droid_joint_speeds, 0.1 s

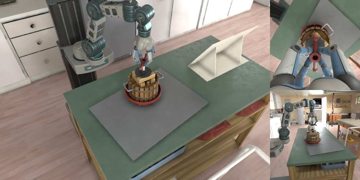R joints -10 -13 11 77 -4 92 30, 563 178 1128, 0 0 -100, 100 -5 0, 30, tips 0 -23 156, 24 0 157, 0 25 157, -25 0 157. Torso joints 582. Base. Camera 1322 -326 1832, -60 36 -71, 52 86 -1

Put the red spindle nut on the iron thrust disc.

[0.04, -0.05, -0.01, 0.13, -0.06, -0.12, 0.02, 0.91, 0.000, 0.000, 0.000, 0.000, 0.000, 0.000, 0.000, 0.000, 0.000, 0.000, 0.000, 0.000, 0.000, 0.000, 0.000, 0.00]
